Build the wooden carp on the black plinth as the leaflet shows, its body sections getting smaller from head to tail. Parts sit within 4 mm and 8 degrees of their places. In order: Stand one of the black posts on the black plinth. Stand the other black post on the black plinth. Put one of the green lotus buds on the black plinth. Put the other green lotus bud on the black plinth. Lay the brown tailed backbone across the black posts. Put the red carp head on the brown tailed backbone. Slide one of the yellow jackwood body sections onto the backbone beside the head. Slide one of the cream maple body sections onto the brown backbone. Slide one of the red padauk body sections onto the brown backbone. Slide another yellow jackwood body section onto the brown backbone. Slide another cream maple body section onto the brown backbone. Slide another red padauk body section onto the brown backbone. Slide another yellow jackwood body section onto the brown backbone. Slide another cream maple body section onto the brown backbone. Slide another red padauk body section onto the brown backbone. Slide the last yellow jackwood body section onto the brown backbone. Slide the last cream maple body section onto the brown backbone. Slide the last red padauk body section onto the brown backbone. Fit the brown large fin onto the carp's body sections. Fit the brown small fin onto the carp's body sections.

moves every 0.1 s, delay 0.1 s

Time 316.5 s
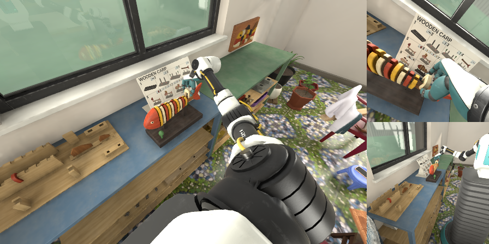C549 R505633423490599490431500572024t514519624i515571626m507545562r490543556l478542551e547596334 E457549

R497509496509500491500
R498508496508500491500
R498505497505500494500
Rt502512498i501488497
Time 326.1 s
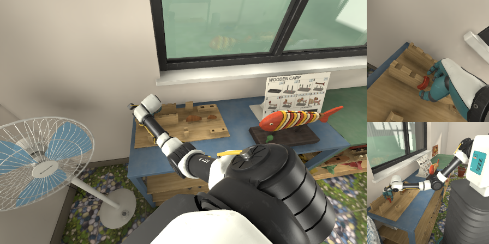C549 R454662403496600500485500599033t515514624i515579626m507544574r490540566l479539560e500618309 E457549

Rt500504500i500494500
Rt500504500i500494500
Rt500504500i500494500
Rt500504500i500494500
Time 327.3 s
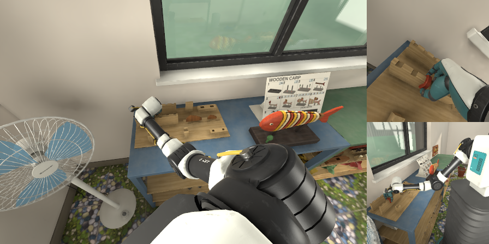C549 R454665403496600500485499599022t515520624i515570626m507544569r490540561l479540556e500618309 E457549

R500494499
R500486500m500500497r500501497l500501498
R500477500
R499469500m500500497l500501498
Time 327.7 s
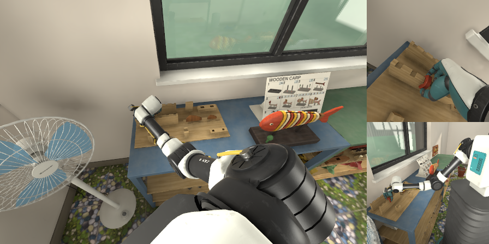C549 R454662403496600500485499599022t515519624i515569625m507544566r490540558l479541553e500618309 E457549

R500462499
R500452499m500501498r500501499
R502445499
R506441500500498499500
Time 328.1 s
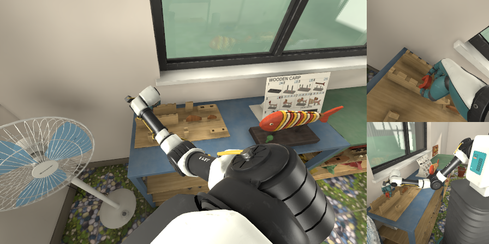C549 R454647403496600500485499599022t515519624i515569625m507545563r490541557l478541552e500617311 E457549

R513442504500496499500r499501499l500501499
R520444508500493500500
R530455514499490500500
R540470520499487500500
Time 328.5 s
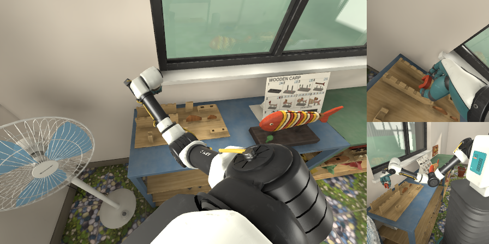C549 R459627405496600500479499598023t515519624i515569625m507545563r490542556l478542551e502613317 E457549

R548484524499485500500
R553493524500484500500
R553496522500484500500
R551497519500484500500
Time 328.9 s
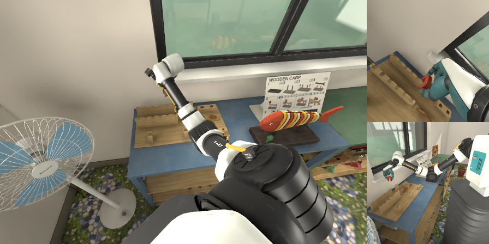C549 R477622414497600499460500592023t515519624i515569625m507545563r490542556l478542551e518608327 E457549

R544497514500486500500
R535498509500489501500
R523498505500493501500
hold
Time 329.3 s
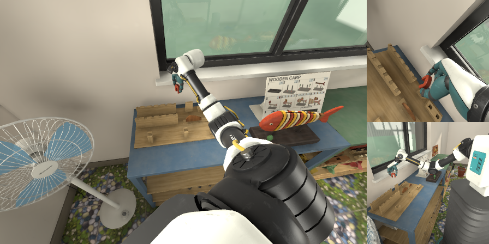C549 R492621420497600498445500583023t515519624i515569625m507545563r490542556l478542551e536602332 E457549

hold
hold
R500498499
B499498496
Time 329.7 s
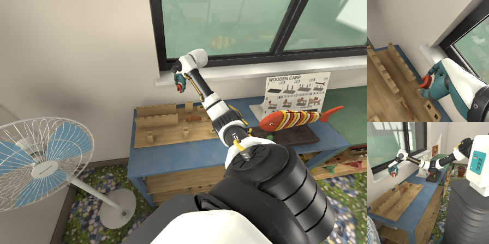C549 R494621420497600498444500583023t515519624i515569625m507545563r490542556l478542551e539601333 E457549

B497493490
B494487483
B491482477
B488478470
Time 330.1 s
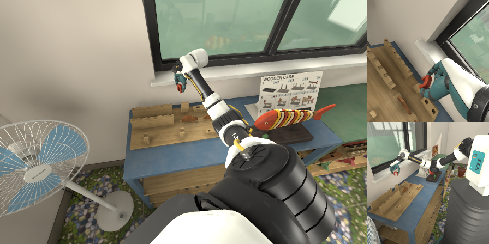C549 R495621421497600498444500583023t515519624i515569625m507545563r490542556l478542551e539601333 E457549

B486474464
B484471459
B483467454
B481465451
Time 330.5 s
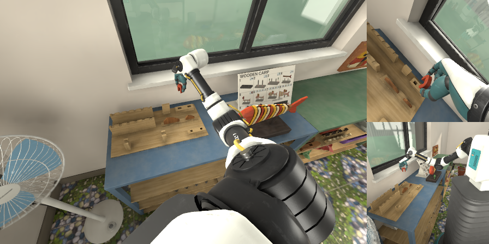C549 R495621420497600498444500583023t515519624i515569625m507545563r490542556l478542551e537601333 E457549

B480462448
B479462446
B479461445
B479461446
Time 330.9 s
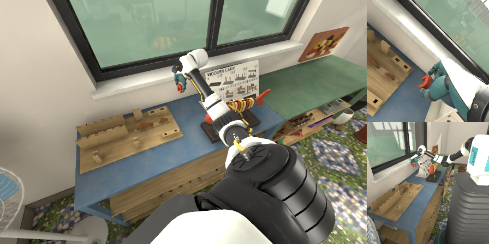C549 R495622420497600498444500583023t515519624i515569625m507545563r490542556l478542551e536601332 E457549

B480462448
B480464449
B481466452
B483469456
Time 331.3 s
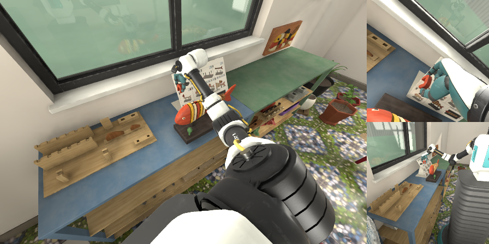C549 R494621420497600498444500583023t515519624i515569625m507545563r490542556l478542551e535601332 E457549

B486473462
B488476467
B490481474
B493486481
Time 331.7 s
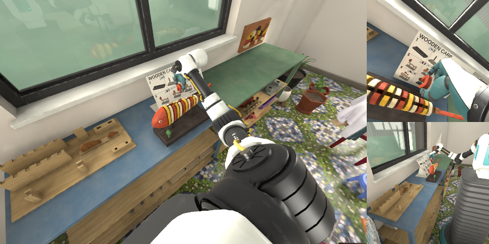C549 R494621420496600498444500583023t515519624i515569625m507545563r490542556l478542551e536601333 E457549

B495491487
hold
hold
hold
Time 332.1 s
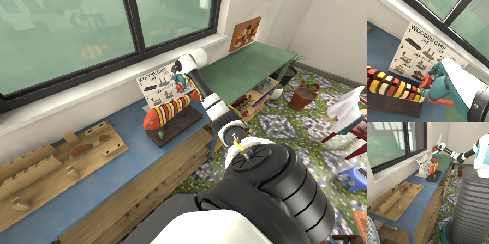C549 R494621420496600498444500583023t515519624i515569625m507545563r490542556l478542551e538601333 E457549

hold
hold
hold
hold
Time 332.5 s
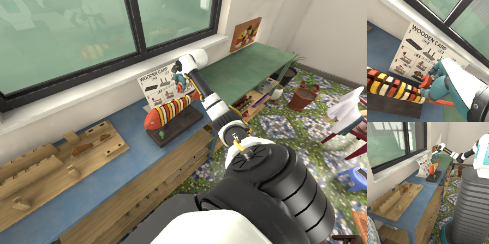C549 R494621421497600498444500583023t515519624i515569625m507545563r490542556l478542551e540601333 E457549

hold
hold
R508498501500498500500
R518499505500495500500
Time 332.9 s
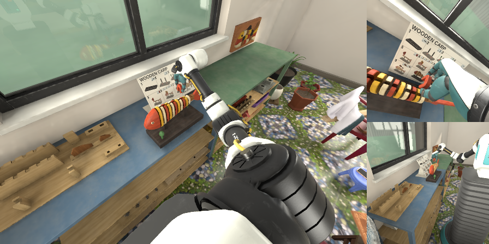C549 R494621421497600498444500583023t515519624i515569625m507545563r490542556l478542551e539601333 E457549

R531501510500493500500
R536506512501491500500
R535513511501492500500
R527519508501493500500
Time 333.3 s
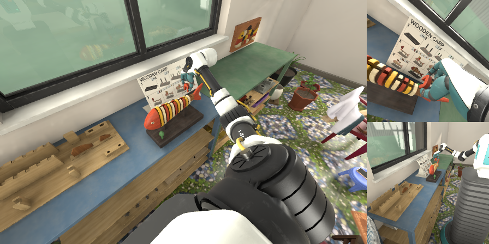C549 R505623425497600498436500577023t515519624i515569625m507545563r490542556l478542551e546597334 E457549

R513519501500496500500
R501514496
R496508494
hold
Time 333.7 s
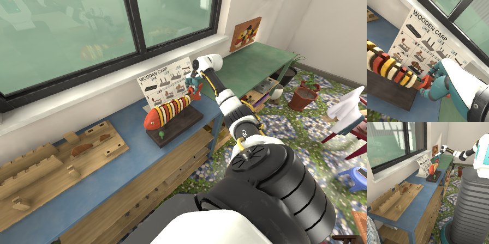C549 R510630426497600498432500574023t515519624i515569625m507545563r490542556l478542551e549596334 E457549

R499499497
hold
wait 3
R500500498500499500500
R500502498
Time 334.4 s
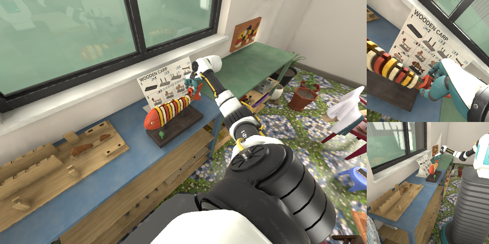C549 R510631425497600498432500574023t515519624i515569625m507545563r490542556l478542551e549596333 E457549

R500506498
R500510498501500499500
R499511497505500495500
R498509497508500492500
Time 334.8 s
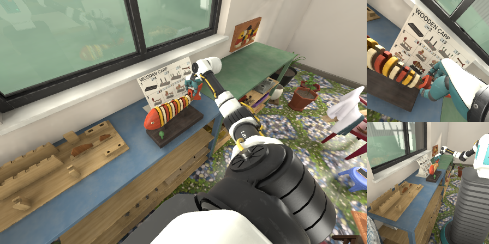C549 R510634425498600498432500573023t515519624i515569625m507545563r490542556l478542551e549597333 E457549

R497507496509500490500
R498506497508500491500
R498504497505500494500
hold
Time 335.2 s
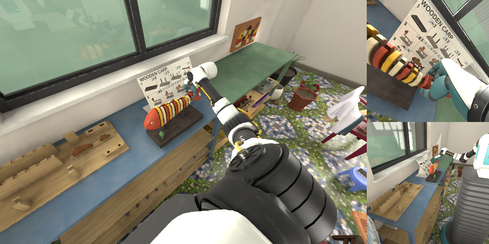C549 R509638425508599508432500573023t515519624i515569625m507545563r490542556l478542551e548602330 E457549

R500498499501500499500
hold
R500498498
hold
hold
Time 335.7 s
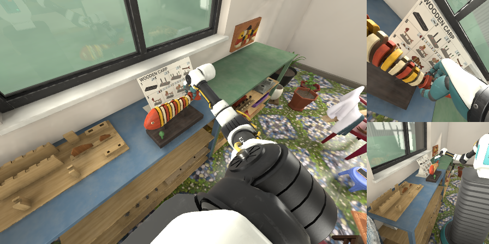C549 R509638425511599510432500573023t515519624i515569625m507545563r490542556l478542551e548603329 E457549

hold
R500501498
R499503498
R499504498
R499503498
R499502498
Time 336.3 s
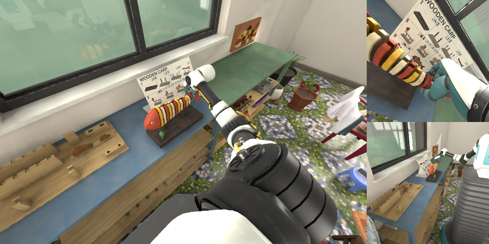C549 R509640425511599510432500573023t515519624i515569625m507545563r490542556l478542551e547604329 E457549

R498500497
R497499496
R497498496500500501500
R498500497498500503500
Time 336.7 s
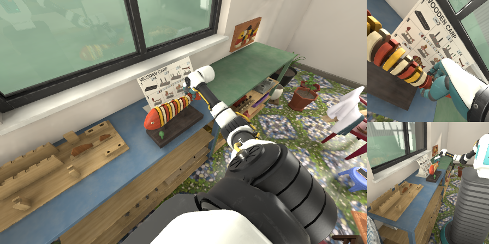C549 R509641424511599510432500573023t515519624i515569625m507545563r490542556l478542551e547604328 E457549

R500501498496500505500
R501502500493500508500
R502503500491500510500
R501501500493500508500
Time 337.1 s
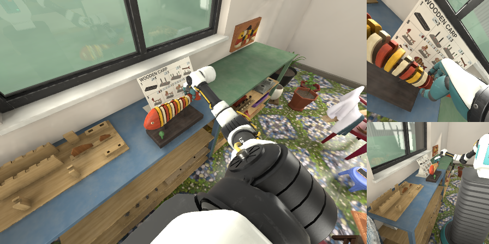C549 R508642424505600505432500573023t515519624i515569625m507545563r490542556l478542551e548603329 E457549

R501499499t500512498i501490498r500501500
R500498498499500501500
hold
hold
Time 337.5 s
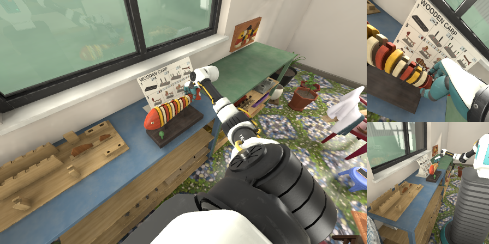C549 R509642424498600499432500573023t515520624i515570625m507545563r490543556l478542551e547601331 E457549

hold
Rt501506499i501494499
R499497499t501500500i500499500
Rt500498500i500502500
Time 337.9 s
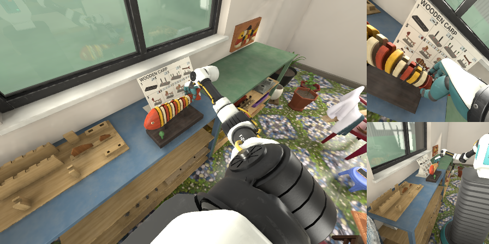C549 R509642424498600499432500573023t515519624i515570625m507545563r490543556l478542551e547601331 E457549

R500495498t500496500i500504500
R500488498t500490500i500512500m500499503r500499502l500499501
R500480498t500488500i500515500m500499507r500500504l501497503
R500474499t500493500i500511500m500498507r500499504l501498506
